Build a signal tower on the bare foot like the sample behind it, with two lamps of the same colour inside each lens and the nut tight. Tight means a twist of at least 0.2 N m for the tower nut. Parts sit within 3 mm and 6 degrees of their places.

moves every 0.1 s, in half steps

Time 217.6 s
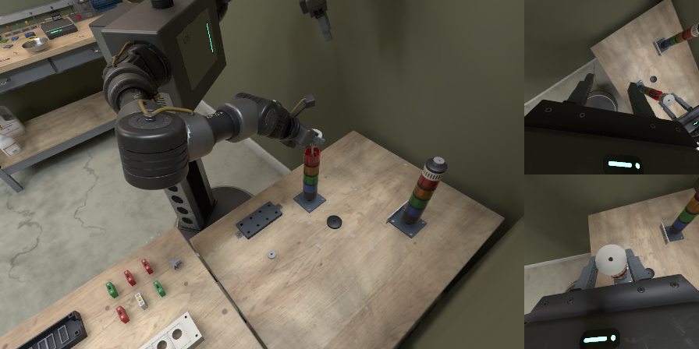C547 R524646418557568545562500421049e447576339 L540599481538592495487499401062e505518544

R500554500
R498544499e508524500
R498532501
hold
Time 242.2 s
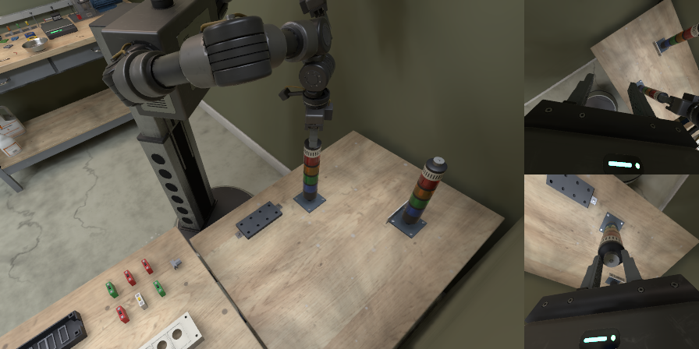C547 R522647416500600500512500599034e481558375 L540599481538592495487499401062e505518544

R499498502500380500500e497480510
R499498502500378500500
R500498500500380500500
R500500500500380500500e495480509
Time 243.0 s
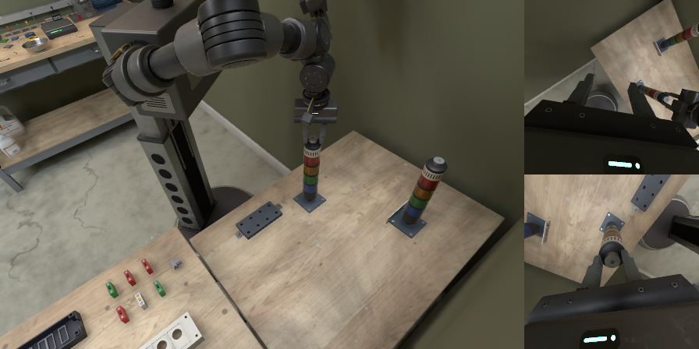C547 R522647416500600501400500505034e480551379 L540599481538592495487500401062e505518544

R499498502498378499500
R500500500501378498500
R500500500501378498500e498498499
R501500498500380500500
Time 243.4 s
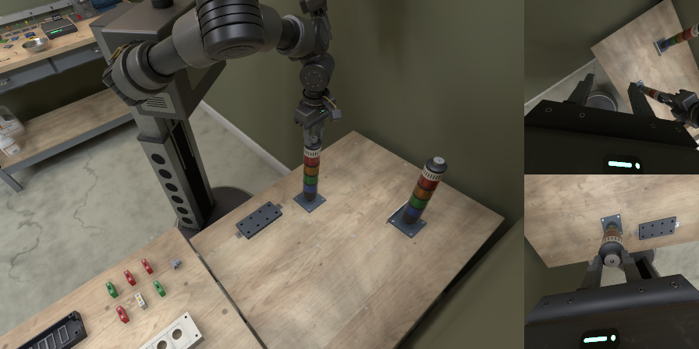C547 R522647416500600500428500430034e480548381 L540599481538592495487499401062e505518544

R500500500500378500500e501504498
R500500500500378500500
R499500502501380498500
R500498500501380498500e501502498
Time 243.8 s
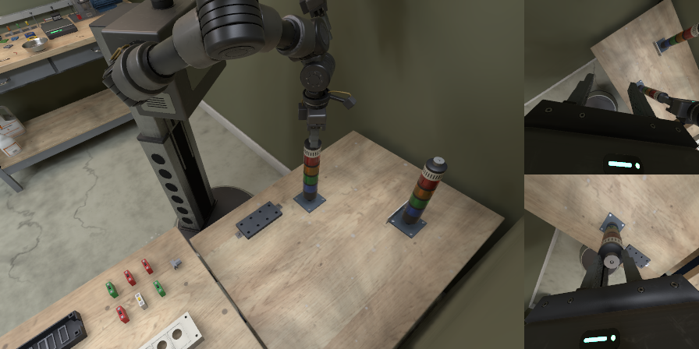C547 R522647416500600500502500400034e480547381 L540599481538592495487500401062e505518544

R500498500500380500500
R500500500500380500500e501502498
R500500500500378500500e500500500
R500500500501378498500
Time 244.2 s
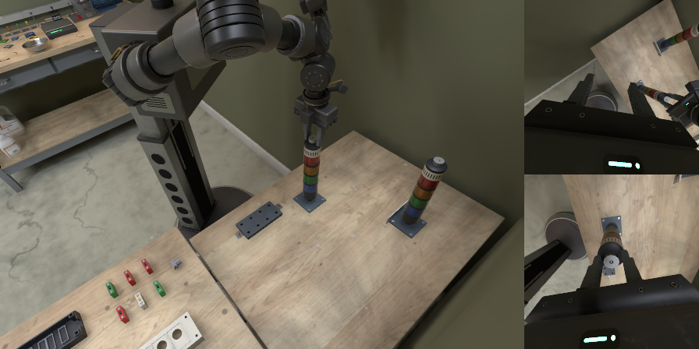C547 R522647416500600500575501434034e480548381 L540599481538592495487500401062e505518544

R498500499501380498500e499502496
R498500499501380498500
R500500500500380500500e501500502
R500500500498378499500e502504501
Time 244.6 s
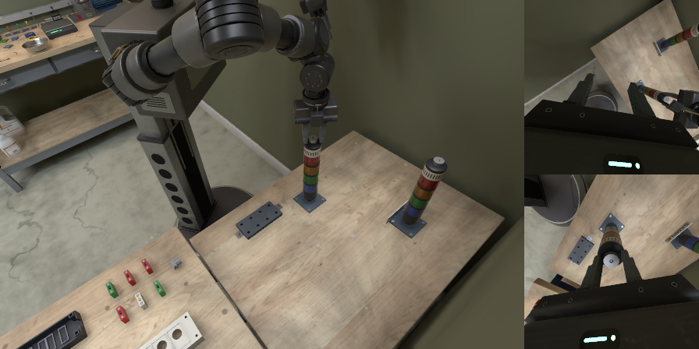C547 R522647416500600500600500509034e480547381 L540599481538592495487500401062e505518544

R499500502498378499500
R500500500500386500500
R500498500500426500500
R500498500500466500500
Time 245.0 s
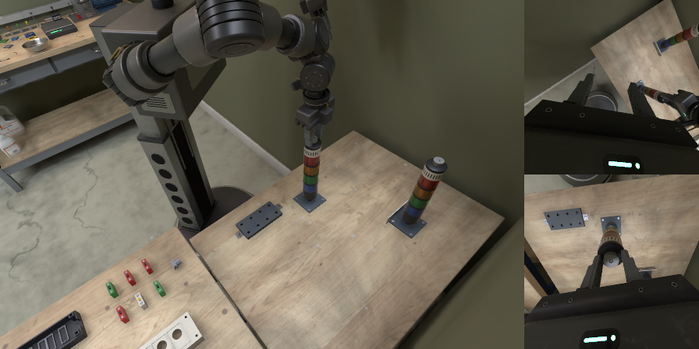C547 R523647416500600500569500573034e480547382 L540599481538592495487499401062e505518544

hold
hold
hold
R500500500500502500466
hold
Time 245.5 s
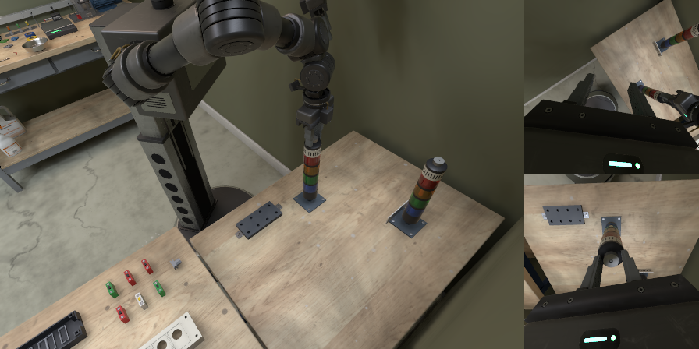C547 R522647416500600500566500575032e480546382 L540599481538592495487499401062e505518544

hold
hold
hold
hold
R499500502500546500500
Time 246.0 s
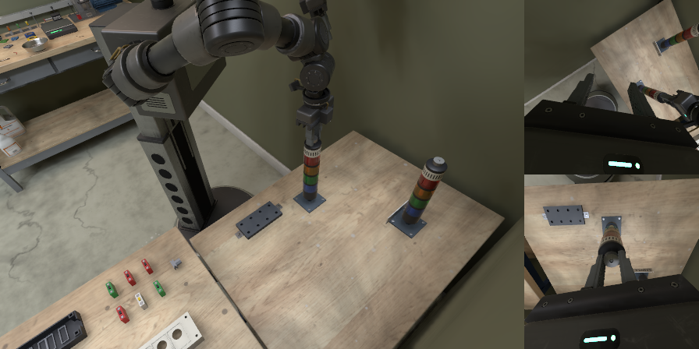C547 R522647416500600499567501575024e480547382 L540599481538592495487500401062e505518544

R499500502500590500500
R499500502502618501500
R501500502500620500500
R501500502500622500500e503516488
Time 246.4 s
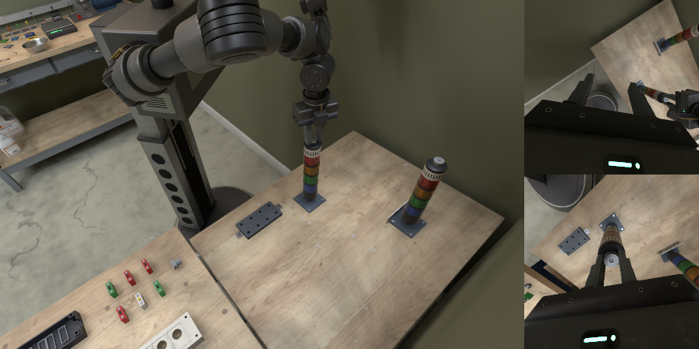C547 R522647416499600500599501515024e480550379 L540599480538592495487500401062e505518544

R501500502500622500500
R501500502500622500500
R501500502500622500500
R502500501500622500500
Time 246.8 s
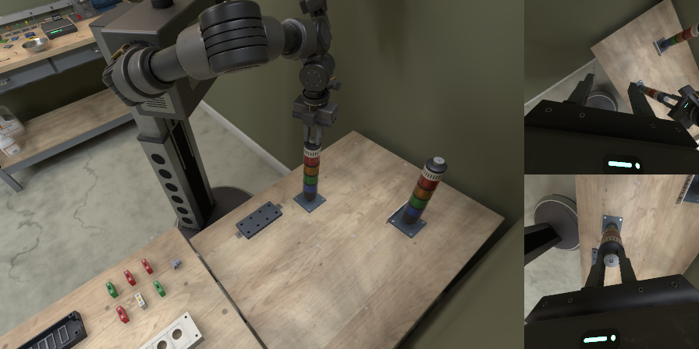C547 R522647416499600500578500438024e481554377 L540599481538592495487500401062e505518544

R502500501500622500500e501516490
R504500501500622500500
R504500501500620500500
R504500501500620500500e502512494
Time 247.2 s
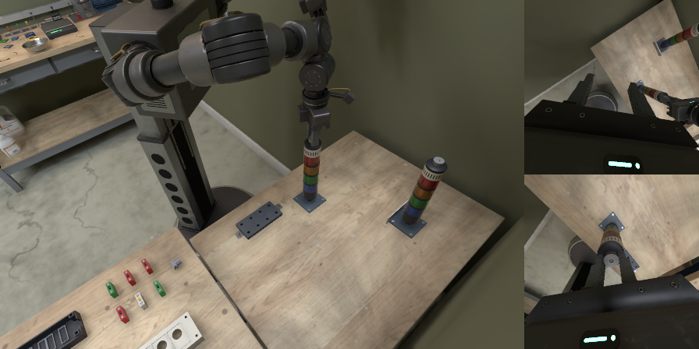C547 R522647416499600500508500400024e481558375 L540599481538592495487499401062e505518544

R504500501500622500500e498496499
R504500501500622500500
R504500499500620500500e499504496
R502500499500620500500e498496499
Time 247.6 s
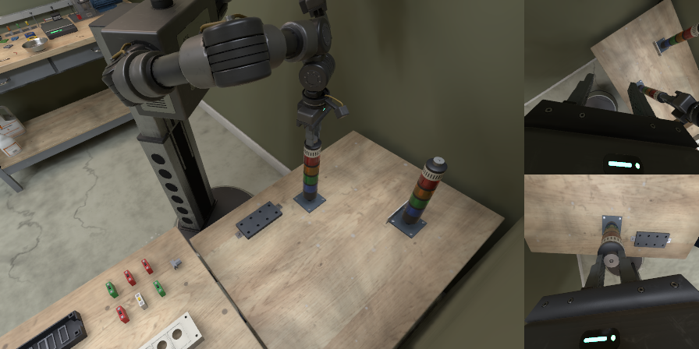C547 R522647416500600500432500426024e481558375 L540599481538592495487499401062e505518544

R502500499500622500500
R502500499500622500500e501502498
R502500499500622500500e499494504
R502500499500622500500
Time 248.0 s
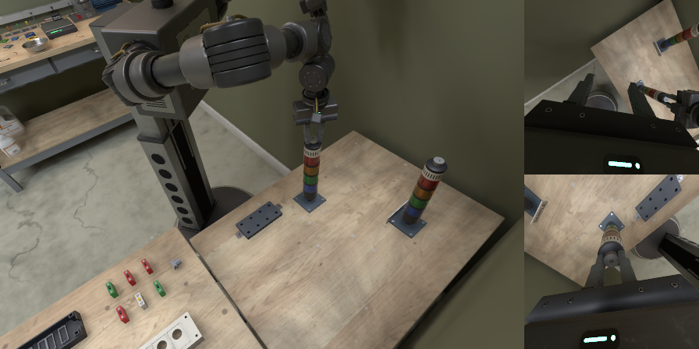C547 R522647417500600500400500499024e481558375 L540599481538592495487499401062e505518544

R502500499500622500500e502504501
R502500499499620502500e501498502
R501500498499620502500e501494504
R501500498499620502500
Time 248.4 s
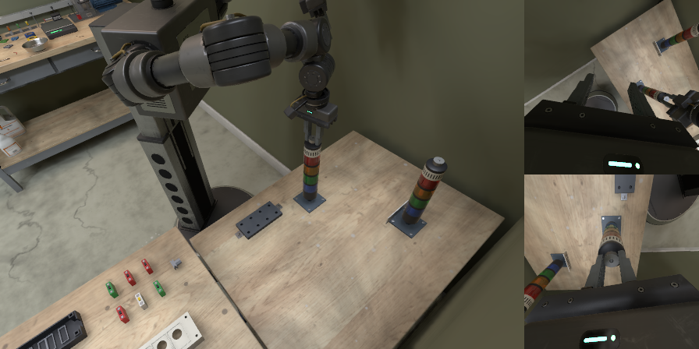C547 R522647416500600500432500573024e481558375 L540599481538592495487499401062e505518544

R501500498500620500500e501508496
R500500500500622500500e499496502
R500500500500614500500e499492504
R500500500500576500500
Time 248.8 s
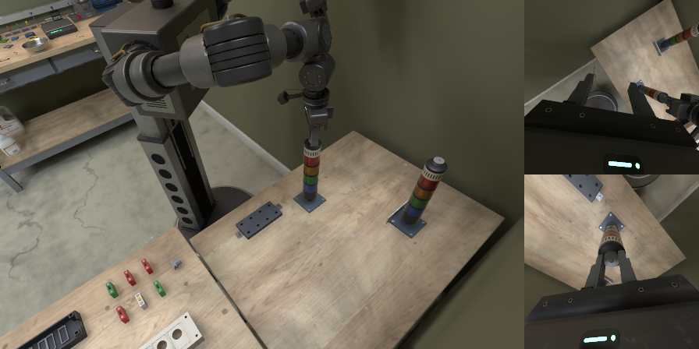C547 R522647416500600500506500600024e481558375 L540599481538592495487500401062e505518544

R500500500500532500500 L500500500
hold
hold
R500500500500500500510
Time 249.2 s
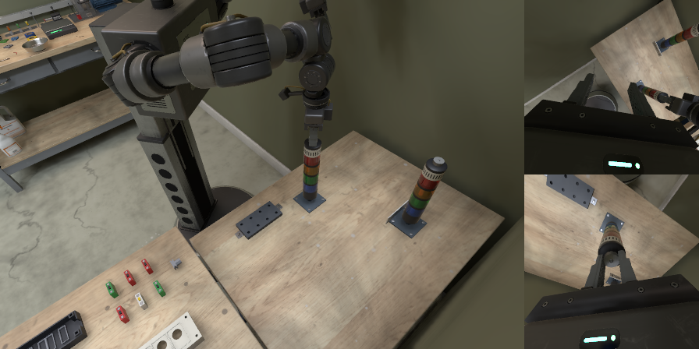C547 R522647416500600500520500598024e482558375 L540599481538592495487499401062e505518544

hold
hold
hold
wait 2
R500498500500454500500
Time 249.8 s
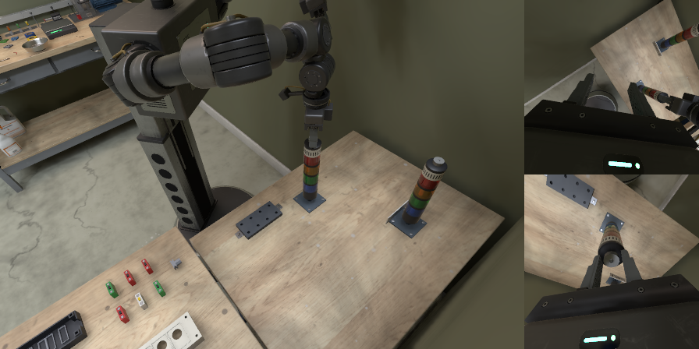C547 R522647416500600500520500598034e482558375 L540599481538592495487499401062e505518544

R500500500500408500500e496484505
R500500500500382500500
R500500500500380500500
R499498502500378500500e495480509
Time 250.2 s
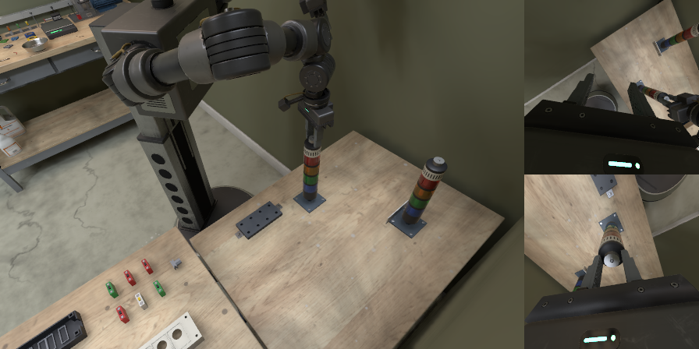C547 R522647416500600500453500588034e481555376 L540599481538592495487499401062e505518544

R500498500500378500500
R500498500501378498500
R500500500501378498500e497480512
R500500500500378500500
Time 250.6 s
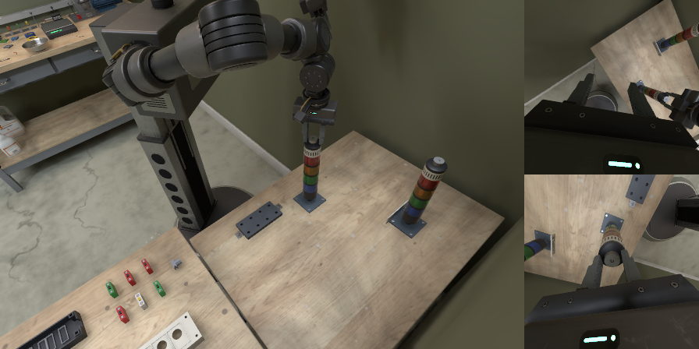C547 R523647416500600501403500525034e480552378 L540599481538592495487499401062e505518544

R498500499498380499500
R498500501500380500500e496480513
R500500500501380498500
R500500500501380498500e499496502
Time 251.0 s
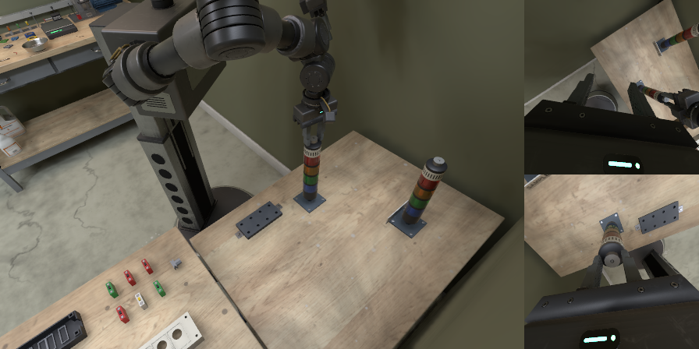C547 R522647416500600500416500446034e480548381 L540599481538592495487499401062e505518544

R500500500500380500500
R500500500500380500500e501502498
R500500500500378500500e500502500
R499500502501378498500
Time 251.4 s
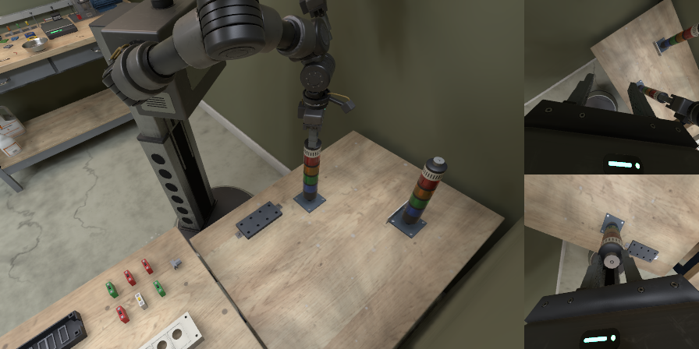C547 R522647416500600500481500402034e480548381 L540599481538592495487500401062e505518544

R500498500501378498500e499502498
R498498499501378498500
R500500500500378500500
R500500500498380499500e502502501
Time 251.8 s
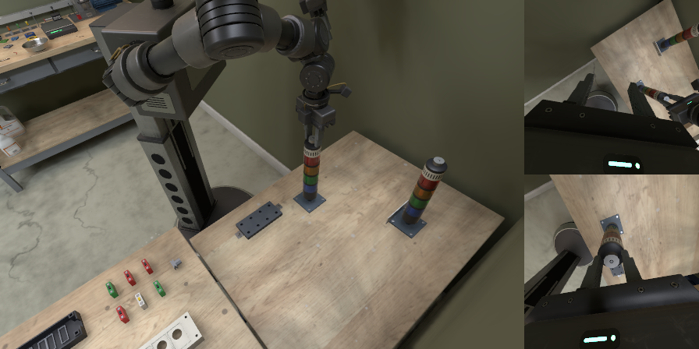C547 R522647416500600500560500420034e480547381 L540599481538592495487500401062e505518544

R500500500501380498500
R500500500501378498500e500504494
R499500498500378500500e500500500
R500500500500378500500
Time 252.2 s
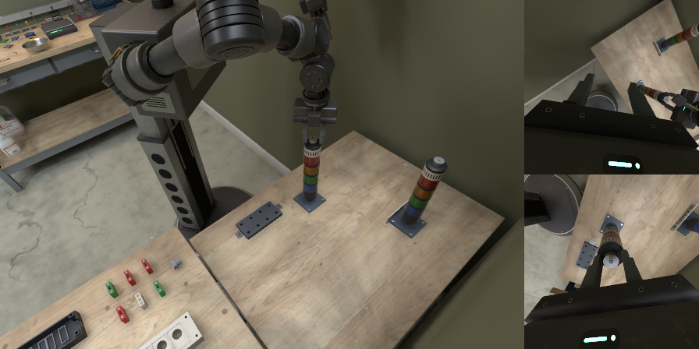C547 R522647416500600500599500490034e480548381 L540599481538592495487499401062e505518544

R500500500500380500500e500502500
R499498502501380498500
R499500502501386498500
R500500500498424499500
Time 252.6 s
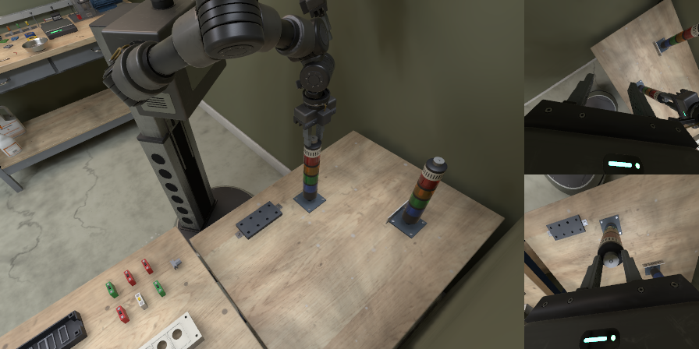C547 R522647416500600501577500564034e479547381 L540599481538592495487499401062e505518544

R500500500498466499500
R500498500500494500500
hold
hold
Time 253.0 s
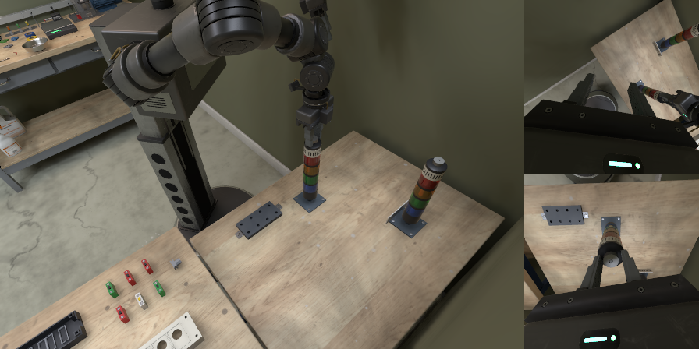C547 R522647416500600500566500575034e479546382 L540599481538592495487499401062e505518544

R500500500500500500466
hold
hold
R499500502
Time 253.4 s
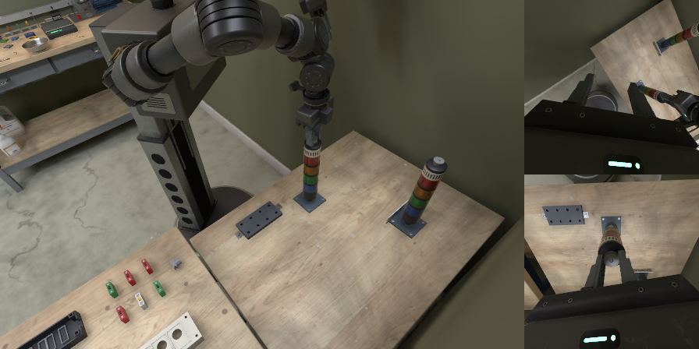C547 R522647416500600500566500575024e479546382 L540599480538592495487500401062e505518544

hold
hold
R499500502500546500500
R499500502500592500500
R499500502500618500500
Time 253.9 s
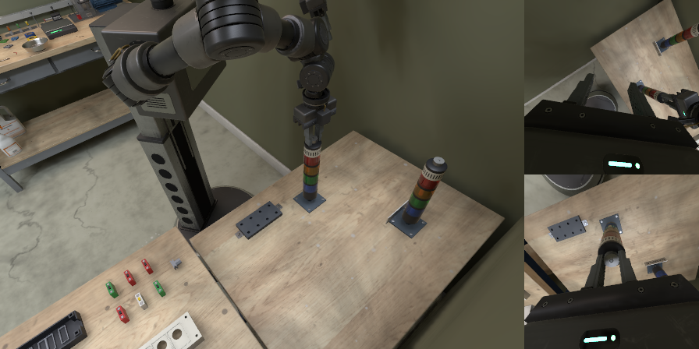C547 R522647416500600500589500545024e480548381 L540599480538592495487500401062e505518544

R499500502502622501500
R501500502502624501500
R501500502502622501500
R501500502500622500500
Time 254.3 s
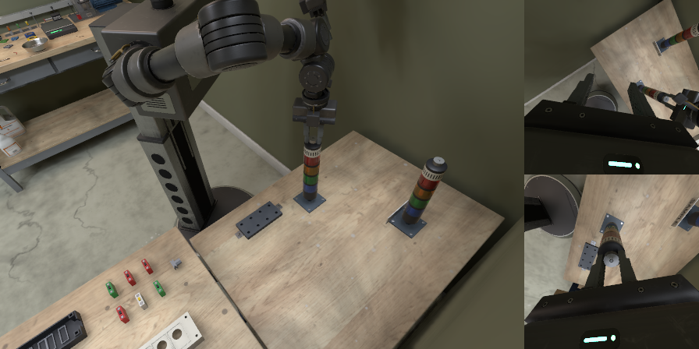C547 R522647416500600500593500464024e480552378 L540599480538592495487500401062e505518544

R501500502500620500500e504516493
R501500502502620501500
R502500501502622501500
R504500501502622501500
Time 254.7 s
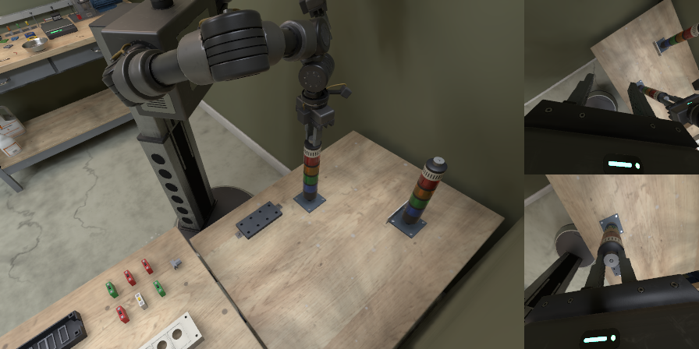C547 R522647416500600500538500408024e481556376 L540599481538592495487499401062e505518544

R504500501502622501500e504516493
R504500501500622500500
R504500501500622500500e499496502
R504500501500622500500
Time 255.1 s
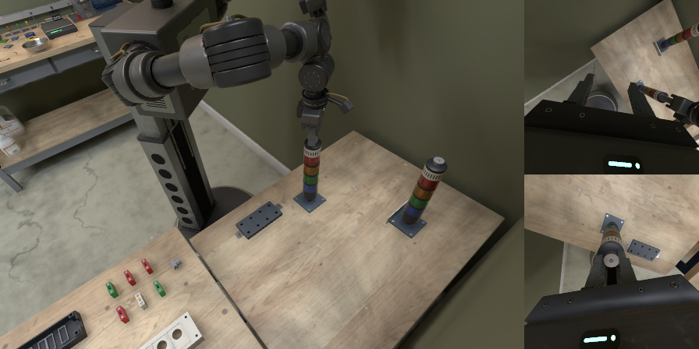C547 R522647416500600500458500409024e481558375 L540599481538592495487500401062e505518544

R504500499500622500500e498498499
R502500499500622500500e499494502
R502500499500622500500
R502500499500622500500e501506498
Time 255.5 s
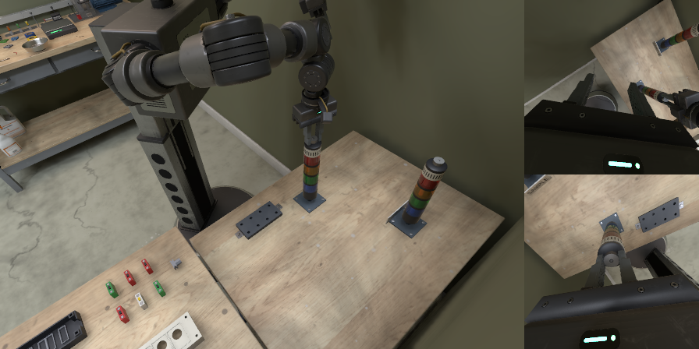C547 R522647417500600500405500469024e481558375 L540599481538592495487499401062e505518544

R502500499500622500500e499498502
R502500499502622501500e498494501
R502500499502622501500
R502500499500622500500e499496502
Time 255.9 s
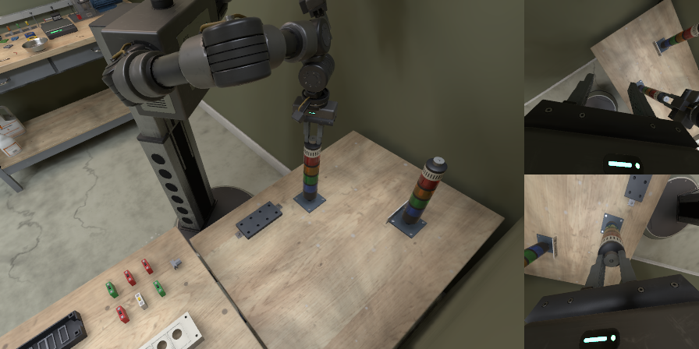C547 R522647417501600500413500549024e481558375 L540599481538592495487499401062e505518544

R501500498499620502500
R501500498499622502500e502502501
R501500498501620502500e501504498
R500500500502620501500e499496502
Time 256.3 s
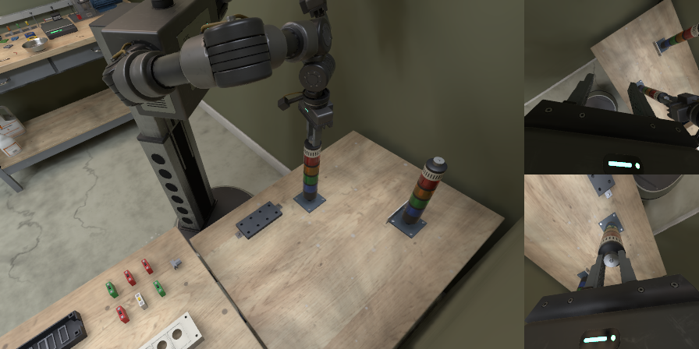C547 R522647416500600500476500597024e482558375 L540599481538592495487499401062e505518544

R500500500500612500500
R500500500500576500500
R500500500500534500500
hold
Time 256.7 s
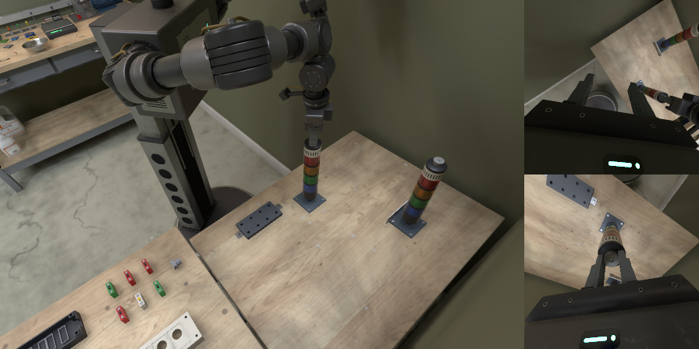C547 R522647416500600500520500598024e482559375 L540599481538592495487500401062e505518544

hold
hold
R500500500500500500510
hold
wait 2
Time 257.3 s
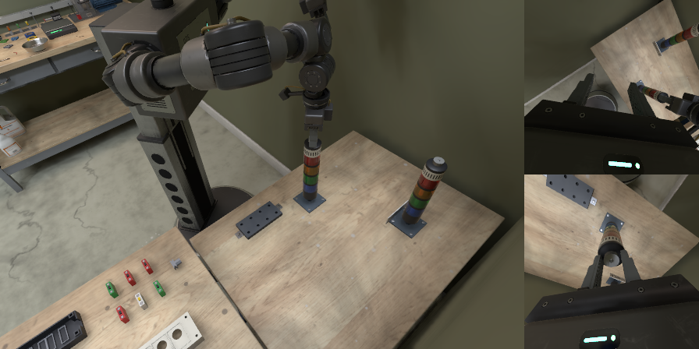C547 R522647416500600500521500598034e482559375 L540599481538592495487499401062e505518544

hold
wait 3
R500500500500454500500e496486505
R500500500500408500500
R499500502500382500500
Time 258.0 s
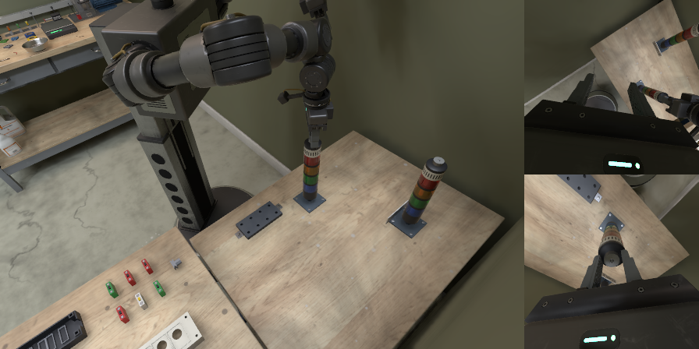C547 R522647416500600500492500600034e481557376 L540599481538592495487500401062e505518544

R499500502500380500500e497480510
R500500500501378498500
R500498500501380498500
R500498500500380500500e495480509
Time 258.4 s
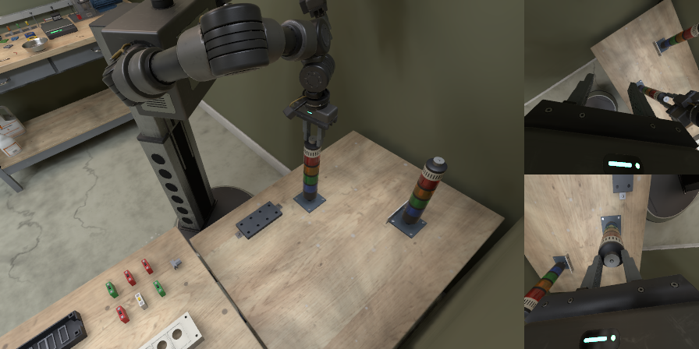C547 R522647416500600500421500562034e481554377 L540599481538592495487499401062e505518544

R500500500500380500500
R500500500498378499500
R500500500499378498500e496478513
R500498500501378498500
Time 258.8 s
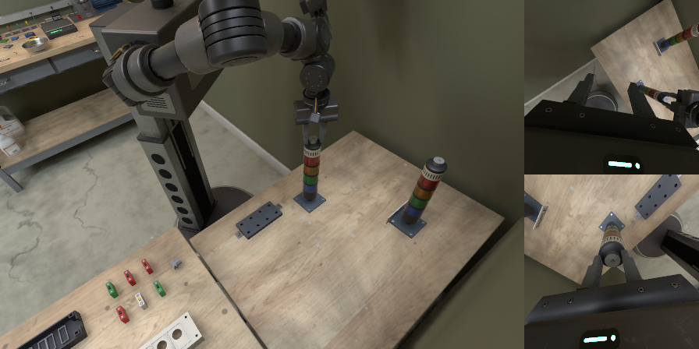C547 R523647416500600500401500485034e480550380 L540599481538592495487500401062e505518544

R498500499500380500500
R498500499500378500500e499498502
R500500500500380500500
R500500500500378500500e501502498
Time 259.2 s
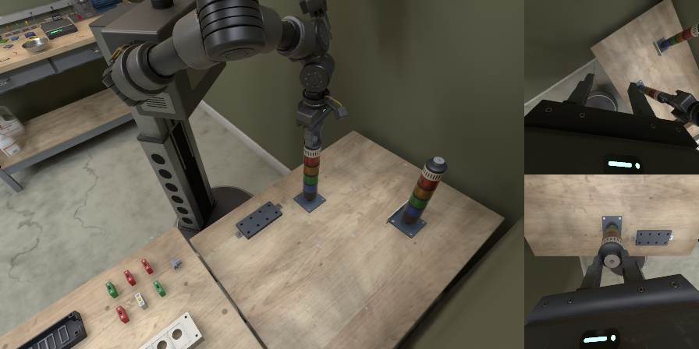C547 R522647416500600500444500417034e480548381 L540599481538592495487500401062e505518544

R500500500501380498500
R499500502501380498500
R500500500501380498500e501504498
R500498500500378500500
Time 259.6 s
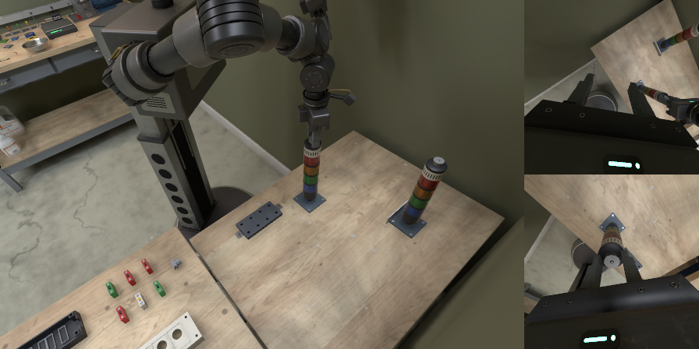C547 R522647416500600500523500403034e480548381 L540599481538592495487499401062e505518544

R500500500500380500500e501502498
R500500500498378499500e501502498
R499500502501380498500
R498500499500378500500e499502498
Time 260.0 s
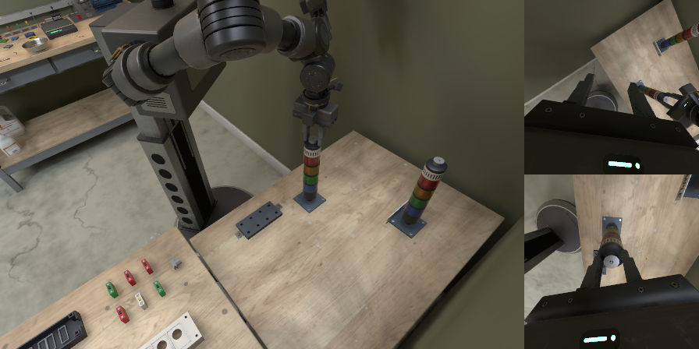C547 R522647417500600500587500450034e480548381 L540599481538592495487499401062e505518544

R498500499500380500500
R500500500500378500500
R500498500501378498500
R500498500501378498500
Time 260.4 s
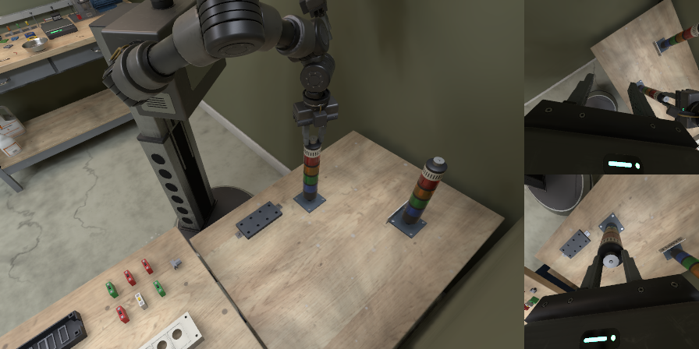C547 R522647416500600500596500529034e480547382 L540599481538592495487500401062e505518544

R500500500500386500500
R500500500500426500500
hold
R500500500500494500500
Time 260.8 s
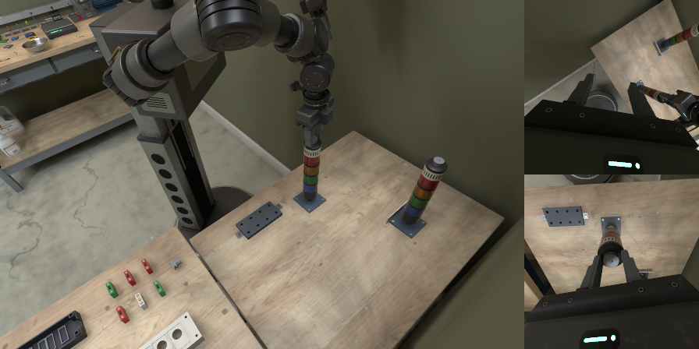C547 R522647416500600500567500574034e479544384 L540599481538592495487499401062e505518544

hold
hold
R500500500500500500466
hold
hold
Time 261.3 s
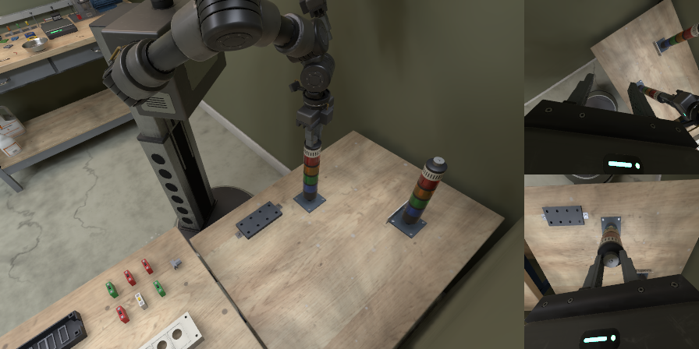C547 R522647416500600500567500575025e479545384 L540599481538592495487499401062e505518544

hold
hold
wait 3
R499498502500546500500
R499500502500592500500
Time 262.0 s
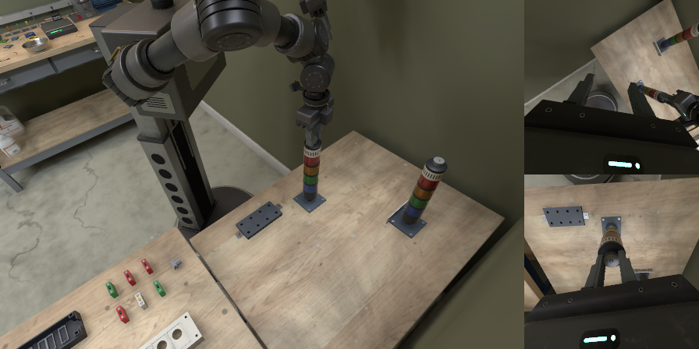C547 R522647416500600500572500569024e479545383 L540599481538592495487500401062e505518544

R499498502500620500500
R499498502500622500500
R501498502500622500500
R501498502500622500500e503516488
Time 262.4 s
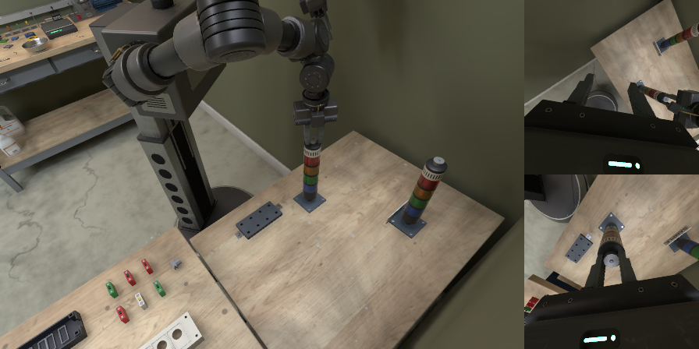C547 R522648416500600500600500495024e480549380 L540599480538592495487500401062e505518544

R501498502500622500500
R501498502500622500500
R502498501502622501500
R502498501502622501500e503518490
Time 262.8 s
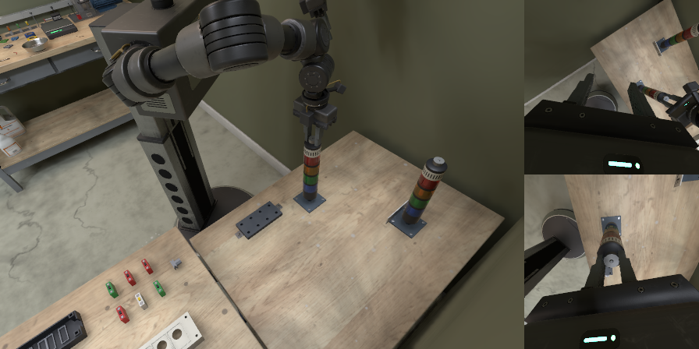C547 R522648416500600500564500423024e481553377 L540599480538592495487500401062e505518544

R502498501502620501500
R502498501500622500500
R504498501500622500500
R504498501500622500500e504516493
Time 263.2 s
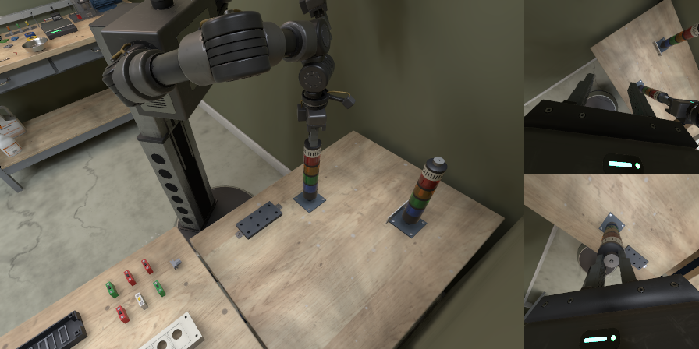C547 R522648416500600500487500401024e481557376 L540599481538592495487500401062e505518544

R504498501500622500500
R502498501500620500500e498498499
R502498499500622500500e498494501
R502498499500622500500
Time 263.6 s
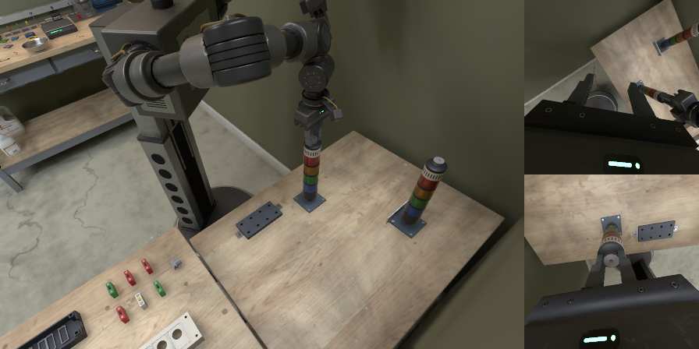C547 R522648416500600500419500442024e481558375 L540599481538592495487500401062e505518544

R502498499500622500500e501502498
R502498499502622501500e499496502
R502498499500622500500
R502498499500622500500e499496502
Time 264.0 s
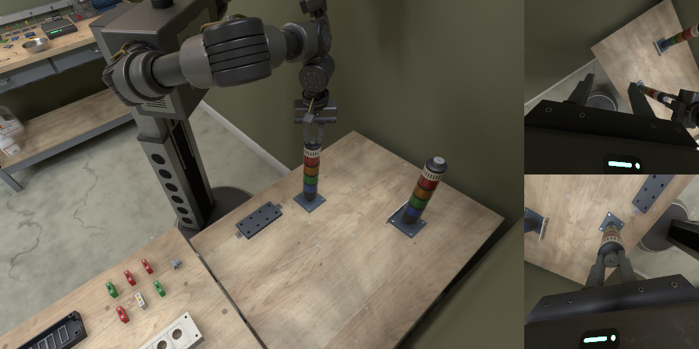C547 R522648416500600500402500521024e482558375 L540599481538592495487499401062e505518544

R502498499500620500500e499492504
R502498499500622500500
R501500498500622500500e501506498
R500500500502620501500e499496502
